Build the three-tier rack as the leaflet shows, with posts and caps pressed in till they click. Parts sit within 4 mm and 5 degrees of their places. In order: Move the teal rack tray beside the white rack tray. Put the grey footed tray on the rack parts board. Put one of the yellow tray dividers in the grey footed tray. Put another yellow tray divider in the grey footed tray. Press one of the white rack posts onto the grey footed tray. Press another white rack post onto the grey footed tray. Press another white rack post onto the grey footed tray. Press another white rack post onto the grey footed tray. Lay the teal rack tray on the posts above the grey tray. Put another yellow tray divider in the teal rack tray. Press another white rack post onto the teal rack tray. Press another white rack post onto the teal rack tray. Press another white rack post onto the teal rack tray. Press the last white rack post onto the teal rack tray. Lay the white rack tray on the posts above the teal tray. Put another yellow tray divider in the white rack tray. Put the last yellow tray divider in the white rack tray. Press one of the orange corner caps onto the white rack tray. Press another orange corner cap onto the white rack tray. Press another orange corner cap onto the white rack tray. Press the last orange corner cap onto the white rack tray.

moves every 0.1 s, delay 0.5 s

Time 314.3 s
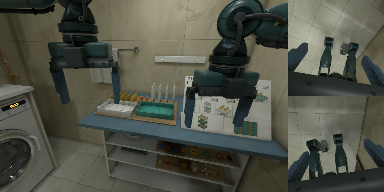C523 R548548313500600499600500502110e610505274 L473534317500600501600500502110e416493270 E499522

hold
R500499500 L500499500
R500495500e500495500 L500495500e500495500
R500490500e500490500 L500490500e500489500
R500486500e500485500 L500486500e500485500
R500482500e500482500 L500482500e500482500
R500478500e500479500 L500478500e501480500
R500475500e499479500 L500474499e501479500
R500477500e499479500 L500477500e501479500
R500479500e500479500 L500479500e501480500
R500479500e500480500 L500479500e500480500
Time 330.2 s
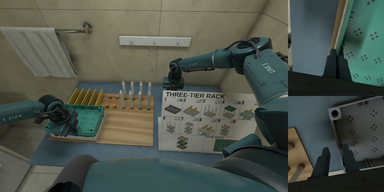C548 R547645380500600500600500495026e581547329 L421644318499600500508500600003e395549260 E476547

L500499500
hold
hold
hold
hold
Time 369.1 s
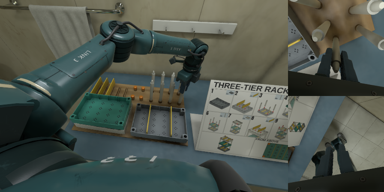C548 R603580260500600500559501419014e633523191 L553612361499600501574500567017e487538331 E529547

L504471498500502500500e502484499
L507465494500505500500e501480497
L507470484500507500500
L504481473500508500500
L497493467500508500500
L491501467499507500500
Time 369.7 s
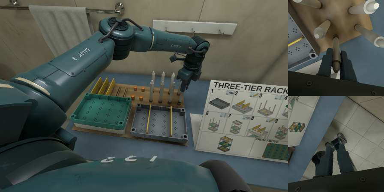C548 R603580260500600500559500419014e633523191 L553608361499600502574499567016e487536331 E529547

L491505473499504500500
L494506481499502500500
L497504490
L499501497
hold
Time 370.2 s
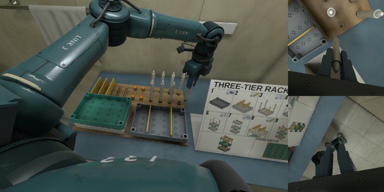C548 R603579260500600500559501419014e633522191 L555595350500600502582499557016e484526331 E529547

hold
L499502501
L499505502
L499507502
L500507500
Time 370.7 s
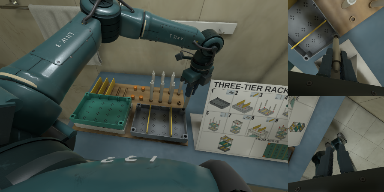C548 R603579260500600500559501419014e633522191 L553597341500600501584499554016e480525332 E529547

L500508500
L500509500
L500509500
L500508500
L500508500
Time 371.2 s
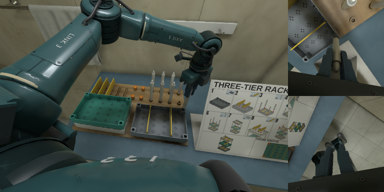C548 R603579260500600500559501419014e633522191 L552599342500600501584499554016e480527332 E529547

L500510500
hold
hold
hold
L499505501
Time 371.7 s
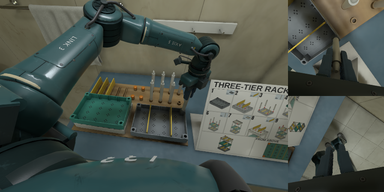C548 R603579260500600500559501419014e633523191 L553602342500600501584499554016e481528332 E529547

L499501501500500500510
L499500500
hold
L500499500
hold
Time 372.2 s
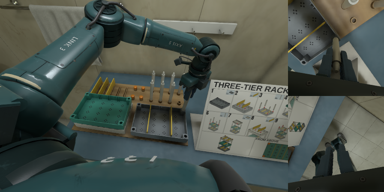C548 R603579260500600500559501419014e633523191 L553603342500600502584499554016e481528333 E529547

hold
hold
L500492500500500500508
L500483500
L500477500
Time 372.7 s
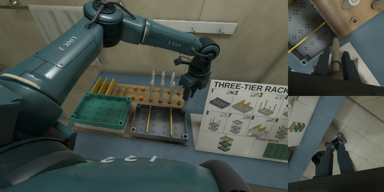C548 R603579260500600500559501419014e633522191 L552603342500600502584499554026e481528332 E529547

L500475500
L499479503
L496483507500499500500
L489490519500495500500
L482497530500492500500
L481509533500490500500
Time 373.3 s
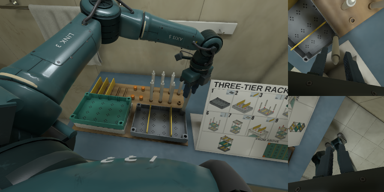C548 R603579260500600500559501419014e633522191 L552596342500600502584499554034e480525332 E529547

L485518531500490500500e494507503
L489518524500493500500e498509503
L493514516500497500500e499509502
L496508509
hold
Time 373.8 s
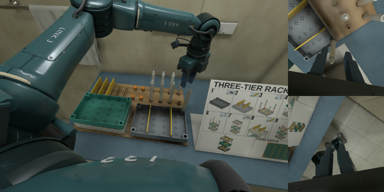C548 R603579260500600500559501419014e633523191 L547589350500600502581499559034e475522333 E529547

hold
hold
L498508502500500500492
L496517505
L496524505
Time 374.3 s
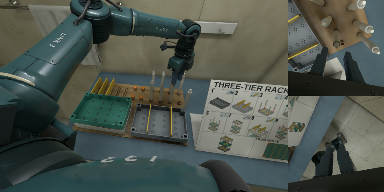C548 R603579259500600500559500419014e633523191 L542596361500600501574499568034e473527334 E529547

L498526503
L499525501
L500520500
L500511500
hold
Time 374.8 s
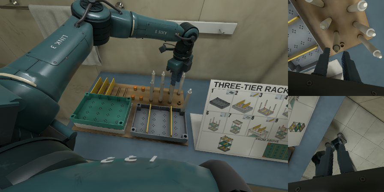C548 R603579260500600500559501419014e633523191 L541600362500600501574500568026e473529334 E529547

L500500500
L500500500500500500474
hold
hold
hold
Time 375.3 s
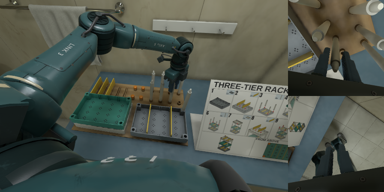C548 R603579260500600500559501419014e633522191 L540611363500600501574499567026e474535335 E529547

hold
hold
L500490500
L500479498
L501467491500499500500
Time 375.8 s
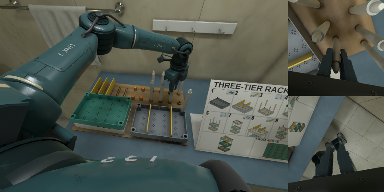C548 R603579260500600500559501419014e633523191 L540611363500600501574499567016e474535335 E529547

L501458482500497500500
L499455467500496500500
L498461454500495501500e488468495
L499475444499494501500
L501493439499494500500
L506507439499495500500
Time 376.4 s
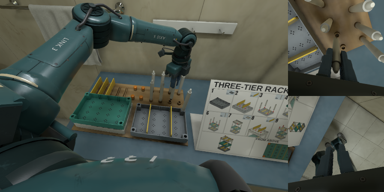C548 R603579260500600500559500419014e633522191 L541598359500600502572499569016e471527334 E529547

L510515441499495500500
L511518449499496500500
L510517460499497500500
L509514471
L506511480
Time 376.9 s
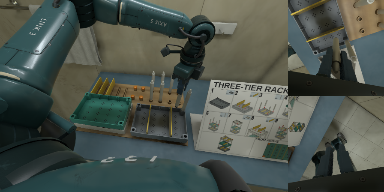C548 R603580260500600500559500419014e633523191 L542588329500600502565499576016e469516332 E529547

L504506490
L501502497
Le500496499
hold
hold
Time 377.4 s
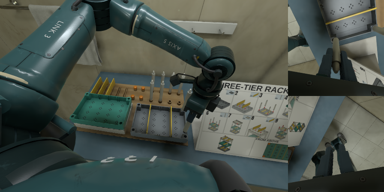C548 R603580260500600500559500419014e633523191 L547596308500600501561499579016e480518330 E529547

L502504500
L503507500501500500500
L502508500
L501507500
L500508500
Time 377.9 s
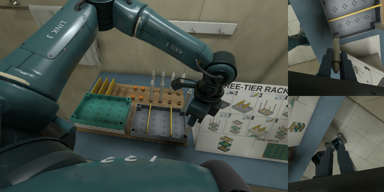C548 R603580260500600500559501419014e633523191 L548597308500600501561499579016e480517330 E529547

L500509500
L500509500
L500508500
L500508500
L499510501
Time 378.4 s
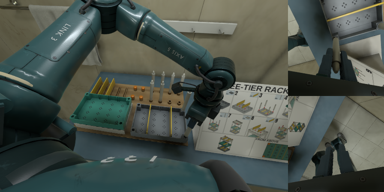C548 R603580260500600500559501419014e633523191 L548601307500600502561498579016e482519330 E529547

L499509501
hold
hold
L499505501
L499501501500500500510
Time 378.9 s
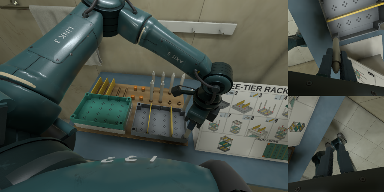C548 R603580260500600500559501419014e634523191 L549603308500600502561498579016e483520330 E529547

L499501500
hold
hold
hold
hold
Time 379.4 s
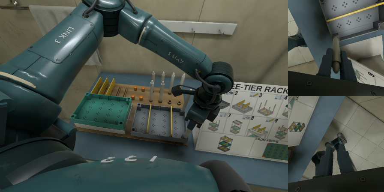C548 R603580260500600500559501419014e633523191 L549603307500600502561499579018e483520330 E529547

L500491501500500500508
L500481500
L500475500
L500472500
L500469501500501500500
L499470502
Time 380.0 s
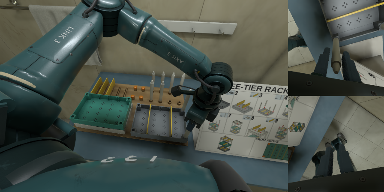C548 R603580260500600500559501419014e633523191 L548603307500600502561499579026e482520330 E529547

L497481509500501500500
L494494520500502500500
L489501536499503500500e481504506
L485505549500505500500
L483508556500506500500
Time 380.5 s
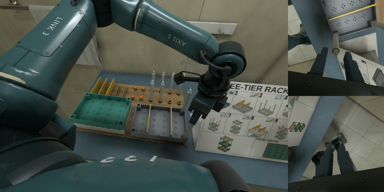C548 R603580260500600500559501419014e633523191 L548587308500600502562498578034e479513329 E529547

L481511559500506501500
L481514559500505500500
L482515555501505500500
L484515547501504500500
L487514539
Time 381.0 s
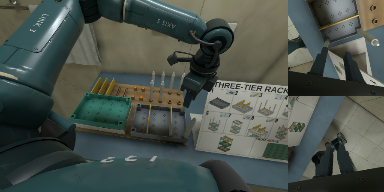C548 R603580260500600500559501419014e633523191 L542585326500600501567499574034e468516332 E529547

L490512529500501500500
L493509520
L497505510e501500500
L499501503501500500500
hold
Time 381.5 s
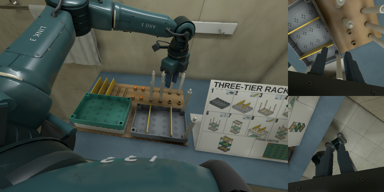C548 R603580260500600500559501419014e633523191 L533592353500600501573500568034e461523335 E529547

hold
L498508503500500500492
L496517505
L496524504
L498526502
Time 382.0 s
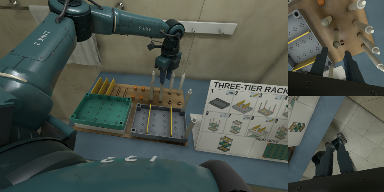C548 R603580260500600500559501419014e633523191 L529597363499600501574500568034e461526335 E529547

L499525501
L500521500
L500511500
L500503500
hold
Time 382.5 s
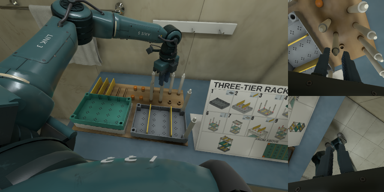C548 R603580260500600500559500419014e633523191 L528603364499600501574500568026e461529336 E529547

L500500500500500500474
hold
hold
hold
hold
